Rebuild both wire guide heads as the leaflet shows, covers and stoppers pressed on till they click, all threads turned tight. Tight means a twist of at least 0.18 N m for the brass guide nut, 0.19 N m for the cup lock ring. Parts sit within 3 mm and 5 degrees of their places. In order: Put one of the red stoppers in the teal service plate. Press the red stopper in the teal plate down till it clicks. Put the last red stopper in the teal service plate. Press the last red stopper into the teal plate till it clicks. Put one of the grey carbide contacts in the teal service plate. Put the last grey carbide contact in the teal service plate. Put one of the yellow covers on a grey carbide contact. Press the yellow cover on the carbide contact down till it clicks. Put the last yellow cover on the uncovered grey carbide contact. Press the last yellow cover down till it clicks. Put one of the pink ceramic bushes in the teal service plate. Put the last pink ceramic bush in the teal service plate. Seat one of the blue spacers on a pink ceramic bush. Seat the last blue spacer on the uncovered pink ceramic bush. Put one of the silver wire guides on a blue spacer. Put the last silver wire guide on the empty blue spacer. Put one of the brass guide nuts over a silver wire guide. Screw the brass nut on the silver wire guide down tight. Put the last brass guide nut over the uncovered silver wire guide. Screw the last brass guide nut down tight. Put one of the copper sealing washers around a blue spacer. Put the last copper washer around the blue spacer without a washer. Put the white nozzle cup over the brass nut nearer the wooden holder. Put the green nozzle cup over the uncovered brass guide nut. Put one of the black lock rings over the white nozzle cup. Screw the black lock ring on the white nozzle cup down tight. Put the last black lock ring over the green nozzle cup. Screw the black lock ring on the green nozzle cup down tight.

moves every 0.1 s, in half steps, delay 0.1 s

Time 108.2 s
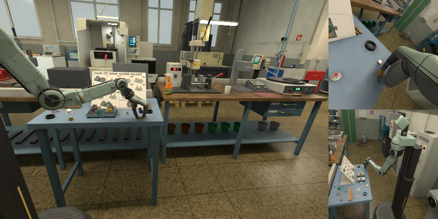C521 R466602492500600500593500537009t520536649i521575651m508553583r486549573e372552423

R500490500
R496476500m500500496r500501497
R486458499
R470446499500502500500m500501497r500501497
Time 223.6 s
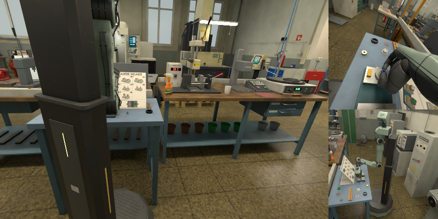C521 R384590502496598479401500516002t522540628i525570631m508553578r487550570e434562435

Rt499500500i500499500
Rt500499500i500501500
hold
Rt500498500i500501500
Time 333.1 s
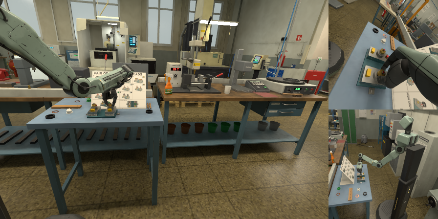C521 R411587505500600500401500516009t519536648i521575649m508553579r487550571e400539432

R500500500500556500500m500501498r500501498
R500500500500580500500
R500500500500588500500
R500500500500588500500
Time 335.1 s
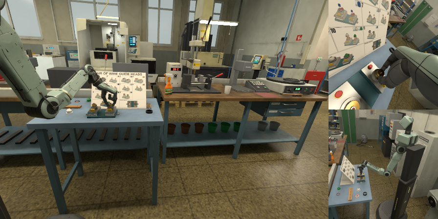C521 R412587504500600501594500535008t516537648i521574649m508554575r487552567e373557409

R495500508t511524492
R495500508500502500500t513524492
R497500507
Rt512519494i502482494
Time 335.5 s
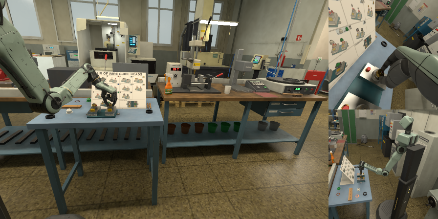C521 R412587504501600500599499514007t514538647i522574649m508554575r487552567e372555414

Rt504507498i500493498
R497500507t500499500i501500500
Ri501500500
Rt501499500i501500500
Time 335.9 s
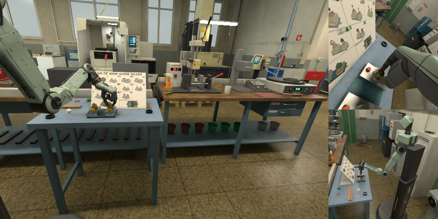C521 R412587504501600500599499514008t513538647i521575649m508554575r487552567e372555414

Ri500500499
Rt502498500i500502499
Rt504494501i499506500m500499504r500499503
Rt507492501i498507500m500499507r500498506
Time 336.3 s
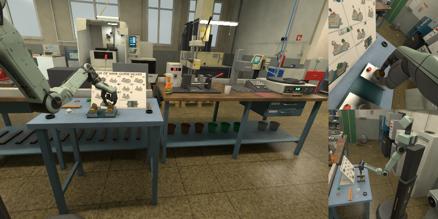C521 R411587505501600500599499514011t512535647i522577649m508554575r487552567e372555415

Rt506494501i498505501m500501508r500499506
Rt503498501m500500507r500499507
Rm499500507r500499506
Ri500499500m499500503r500498505
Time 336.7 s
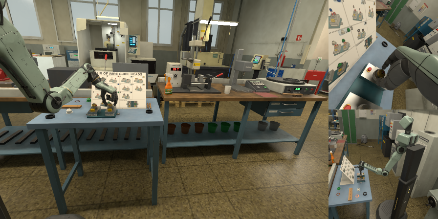C521 R411587505500600500599500514022t519528648i520584650m508554584r487550574e372555415

Rm500500503r500499503
hold
hold
R500492500m500500501
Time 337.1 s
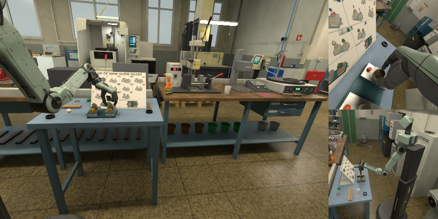C521 R411587505500600500599500514021t519528649i520584650m508553588r487549579e372555415

R500484500
R500470500
R500460500
R500464500
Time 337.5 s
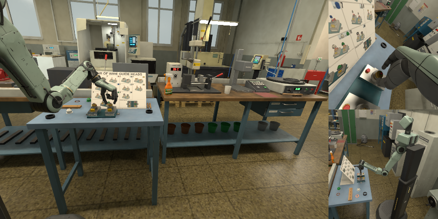C521 R411582505500600501599500514021t519529649i520584650m508553589r487549579e372554415

R500476500
R500488500
hold
hold
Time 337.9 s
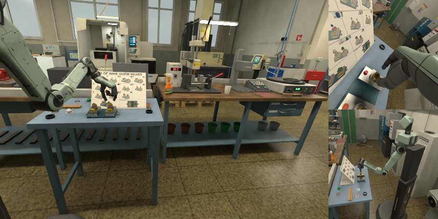C521 R411577505500600500599500514021t519529649i520584650m508553589r487549579e372553417

hold
Rt500499500i499501500
Rt500492502i499511502
Rt500477502i499522502
Rt501469500i500533499
Rt501469497i501529496
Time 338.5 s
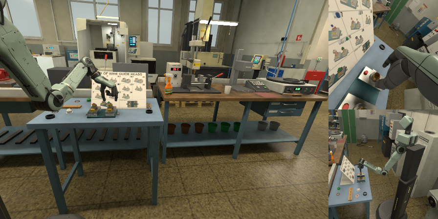C521 R411577505500600500599500514044t519514651i519601652m508553589r487549579e372553418

Rt501479496i501518496
Rt500489498
hold
Ri500501500
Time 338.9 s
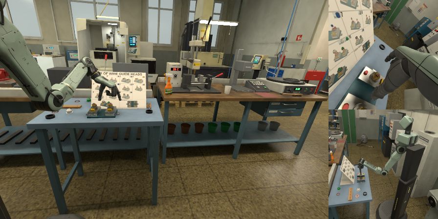C521 R411577505500600500599500514083t520487647i520624648m508553589r487549579e372553418

hold
R497500499t500507501i500491502
R490500499t500510501i500487502
R476500499500498500500t500512501i500486501
R454500498498496501500t500511500i500488500
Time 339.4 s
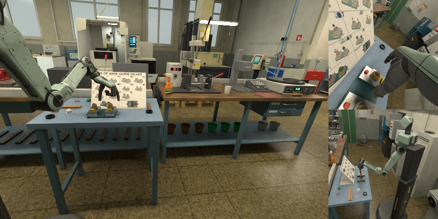C521 R410577505500600500599500514072t520493648i520617650m508553589r487549579e372553417

R433500499498494501500t500511500i500489500
R415500499500492500500t500510499i500489494
R402500497500490500500t500510496i500490489
R399500497500490500500t500510489i501491484
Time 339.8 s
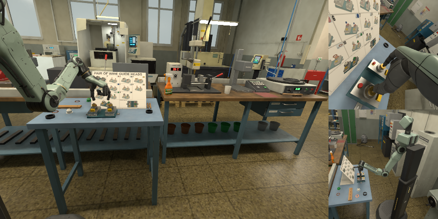C521 R394577505501600500598499519048t520509648i520598647m508553589r487549579e367554416

R397500498501490502500t502511483i501497492
R397502498499490503500t502508484i502496492
R398506500498490501500t500503498i501496497
R398512500498490501500t499507501i501490494m500500497r500500497
